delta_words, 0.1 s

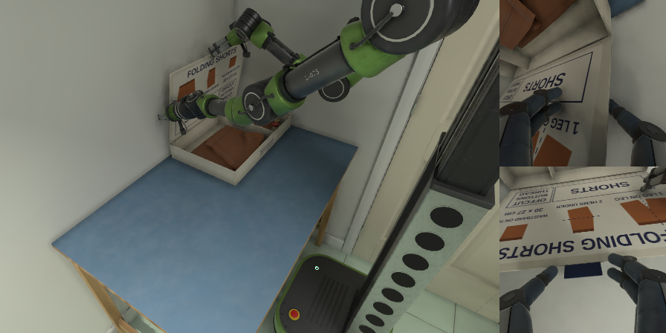R -113 408 1190, -68 60 42, -53 -1 -85, 72, tips 0 -45 145, 12 45 147, -12 43 146. L -288 622 1036, -28 59 76, -94 0 -35, 60, tips 0 39 145, 12 -38 146, -12 -38 147. Base. Camera 822, 1 65 76, 100 -2 0

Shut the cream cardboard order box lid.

R right 5 down 7 near 4 tipaway 0 open 1t500499500i500500499m500500500 L right 0 open 1t500500500i500500500m500500500 B500500500
